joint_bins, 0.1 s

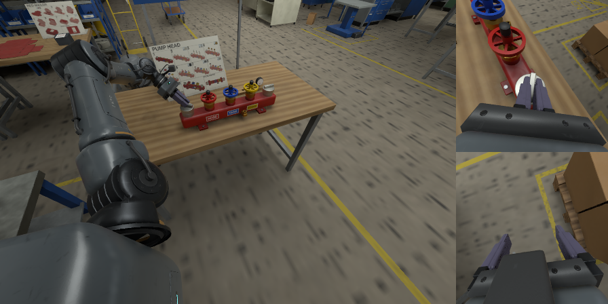R joints -29 18 -14 131 6 -71 17, 348 -219 687, 48 0 -88, 0 -100 0, 94. L joints 38 118 -109 61 59 71 -70, 159 779 962, 63 -34 -70, -48 -88 0, 11. Torso joints 307. Base. Head 75 52. Camera 180 73 1434, 16 60 -78, 96 -26 0

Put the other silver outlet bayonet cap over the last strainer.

128 128 128 128 128 128 128 255 125 128 129 128 128 127 128 0 128 128 128 128 128 128
